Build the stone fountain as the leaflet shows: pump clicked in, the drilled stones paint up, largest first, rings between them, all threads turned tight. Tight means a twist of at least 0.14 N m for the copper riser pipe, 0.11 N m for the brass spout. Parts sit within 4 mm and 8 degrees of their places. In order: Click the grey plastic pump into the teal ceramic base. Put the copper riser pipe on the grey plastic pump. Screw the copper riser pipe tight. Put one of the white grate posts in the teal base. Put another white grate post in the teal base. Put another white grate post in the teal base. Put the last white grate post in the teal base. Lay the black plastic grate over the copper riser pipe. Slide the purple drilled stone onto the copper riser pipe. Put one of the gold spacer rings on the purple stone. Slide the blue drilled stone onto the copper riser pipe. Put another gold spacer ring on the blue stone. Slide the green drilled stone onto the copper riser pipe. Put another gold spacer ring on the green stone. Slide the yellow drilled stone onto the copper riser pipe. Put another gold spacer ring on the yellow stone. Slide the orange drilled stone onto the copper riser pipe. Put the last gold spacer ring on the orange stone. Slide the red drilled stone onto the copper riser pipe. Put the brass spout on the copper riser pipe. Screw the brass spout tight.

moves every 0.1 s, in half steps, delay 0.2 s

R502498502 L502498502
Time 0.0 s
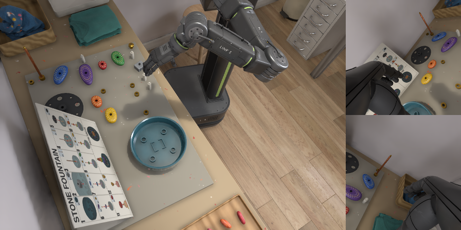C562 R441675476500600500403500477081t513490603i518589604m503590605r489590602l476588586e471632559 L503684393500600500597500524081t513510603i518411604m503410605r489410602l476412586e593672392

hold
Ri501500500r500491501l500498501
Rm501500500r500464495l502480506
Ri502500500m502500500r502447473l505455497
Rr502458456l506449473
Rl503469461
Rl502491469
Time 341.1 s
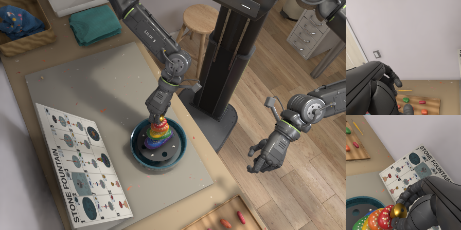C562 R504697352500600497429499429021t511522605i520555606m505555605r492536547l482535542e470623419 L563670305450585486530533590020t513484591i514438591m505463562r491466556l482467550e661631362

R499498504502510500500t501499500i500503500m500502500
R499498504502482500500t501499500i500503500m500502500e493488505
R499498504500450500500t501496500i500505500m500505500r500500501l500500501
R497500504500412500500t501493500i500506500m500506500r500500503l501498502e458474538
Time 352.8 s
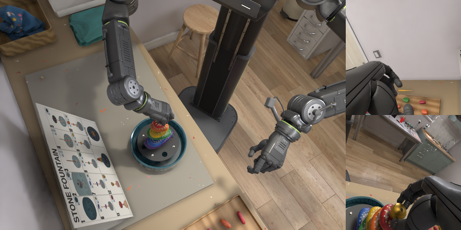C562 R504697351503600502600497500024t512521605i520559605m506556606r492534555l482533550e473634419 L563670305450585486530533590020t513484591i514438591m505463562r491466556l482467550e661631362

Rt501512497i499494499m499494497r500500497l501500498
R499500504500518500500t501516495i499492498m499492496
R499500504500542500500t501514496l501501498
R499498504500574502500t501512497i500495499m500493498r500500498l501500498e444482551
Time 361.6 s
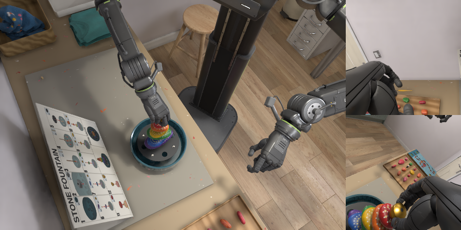C562 R503698351500600500555500417020t513523604i520556605m505554605r492533550l482533545e460620430 L563670305450585485530533590020t513484591i514438591m505463562r491466556l482467550e661631362

R501498504498614498500r500501498l500501499
R502498502496628499500
R502496500496630501500e538546459
R502498500496618501500e548522446
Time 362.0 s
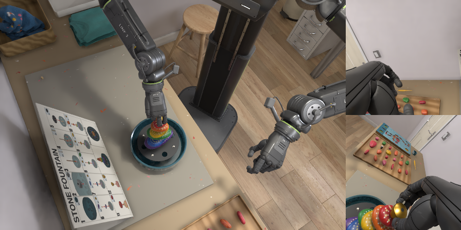C562 R504698352502600501504501400019t511523604i521556605m505555605r492534548l482534544e460626431 L562670305450586486530533590020t513484591i514438591m505463562r491466556l482467550e661631362

R502498500495598503500r499501499l500501499e551496443
R500498502497566504500e541482453
R500498502500538502500t503512497i498494498m500494498r500501500
R500498502500520502500t501503499i500498499m500498499r501500500l500499501e519480479
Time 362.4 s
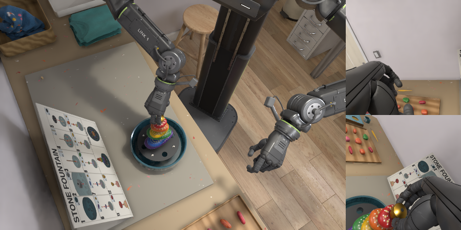C562 R504698352501600498446499416019t511523604i521555605m505555605r492535547l482535543e467627423 L563670305450585486530533590020t513484591i514438591m505463562r491466556l482467550e661631362

Rt501500500i500501500m500501500r501499501
R500498502500508500500t501499500i500502500m500502500e514480484
R500498502500500500500t501499500i500502500m500502500e510478489
R499498504502476500500t501498500i500503500m500502500e493482505
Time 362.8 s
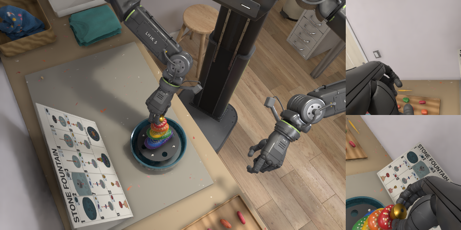C562 R504698352500600497436498423023t511521604i521557605m505556605r492534548l482534543e469624420 L563670305450585486530533590020t513484591i514438591m505463562r491466556l482467550e661631362

R499498504502444500500t501494500i500506500m500507500r499500501l500500501
R497500504500410500500t501494500l500500502
R495498505500384500500t501496500r499500504l500499502
R497500506500368498500l501498503e469454536
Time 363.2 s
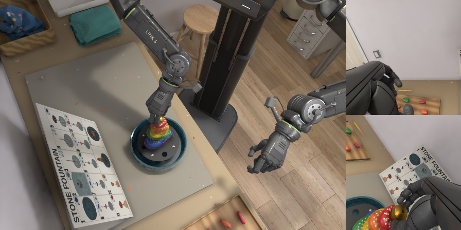C562 R504698351500600498449499414031t512517604i521561605m505561605r492534548l482534544e466621423 L563670305450585486530533590020t513484591i514438591m505463562r491466556l482467550e661631362

R499498506500368498500l501498503
R499496504498392498500r500500502e516422490
R498490500494420497500e527434478
R495490495494440497500i499501500r500500502l500500501e512478490
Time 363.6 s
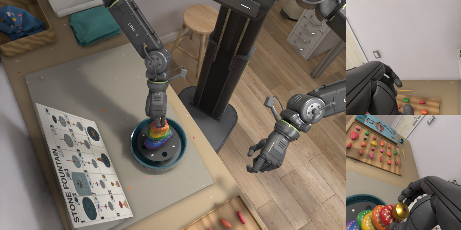C562 R504699353501600502516501401036t512515604i521563605m505564605r491534552l482532548e463613426 L562670306450585486530533590020t513484591i514438591m505463562r491466556l482467550e661631362

R497492495496442499500e481542518
R498496500498432500500r500500502e467598532
R497498504498410498500l500501501
R497498506499392496500t500503500i500498500m501497500
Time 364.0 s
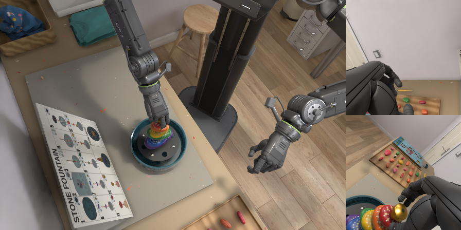C562 R504698351501600500550500414037t512514604i520564605m505564605r491534554l482532549e463614427 L563670305450585486530533590020t513484591i514438591m505463562r491466556l482467550e661631362

R497496506499390494500t500505500i500496500m501495500e527596480
R503496505499402494500m500495500
R503496505499432496500t500504500i500496500m500495500
R503498505t500504500i500496500m500495500
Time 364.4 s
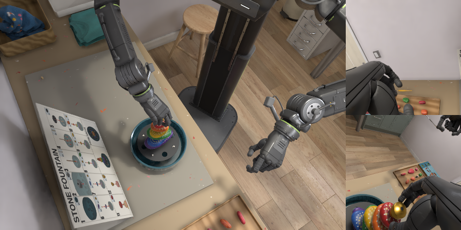C562 R503698351501600502588500452031t513518604i520561605m506560605r492534555l482533550e464631427 L562670305450586485530533590020t513484591i514438591m505463562r491466556l482467550e661631362

Rm500495500
Rt500501500i500497500m500495500
Rt500499500i500497500m500500499
Ri500496500m500500499
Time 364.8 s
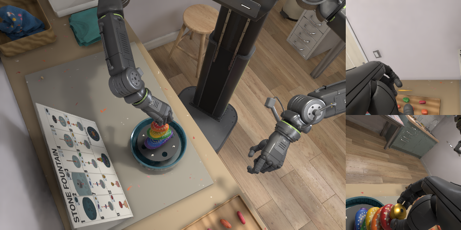C562 R504698352502600501596498473023t513520605i520557605m505555606r492534555l482533550e466633424 L563670305450585486530533590020t513484591i514438591m505463562r491466556l482467550e661631362

R499500504500504500500t500505499i500499500m500496499
R499500504500524500500t501512498i500497499m500492498r500500498l500500499
R497500504500552502500t501514497i499496499m499492498l501500498
R497500504500584502500i499495499m499492497r500500497e463454533
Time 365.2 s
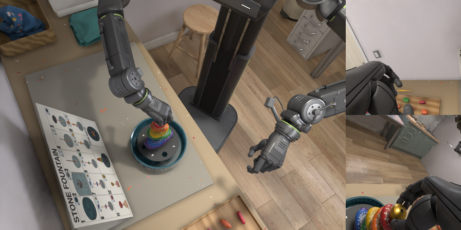C562 R504698351502600501595498470022t513521604i520556605m506555606r492534555l482533549e466633425 L563670305450585486530533590020t513484591i514438591m505463562r491466556l482467550e661631362

R499500504498606502500t501514496i499494498m499490496l501501498
R501500504498606500500t502515496i499492498r500500498l501500498
R499498504496594497500t502517495m500489496r500500498l500500498e513388482
R501498506497576495500i499492498m500490496r500500498l500500498e521412477
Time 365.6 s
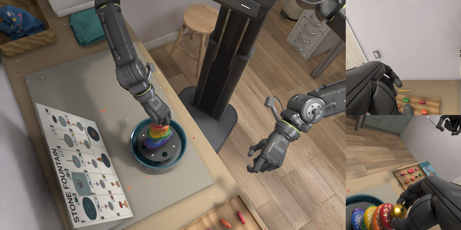C562 R504698351500600501569501428020t513523604i520556605m505554605r492534552l483533547e461622429 L563670306450585485530533590020t513484591i514438591m505463562r491466556l482467550e661631362

R503500508499566496500t501517495r500500498l500500498e507462495
R505500509501580496500r500500498e483540518 Le498504500
R501500504500604498500e481580521
R498498502496626499500
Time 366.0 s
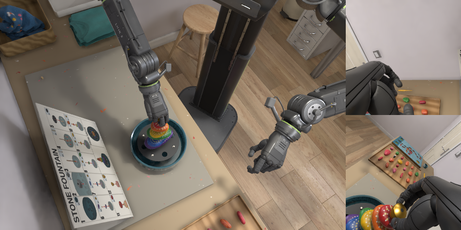C562 R504698352501600501534500406020t511523604i520555605m505554605r492534550l482533545e462614428 L563670305450585486530533590020t513484591i514438591m505463562r491466556l482467550e661631362

R498496502494636501500t506516495m500488496r500501498l500501499e521572479
R500496502494626501500e538542459
R502498502496608501500e550516447
R502498502498574502500
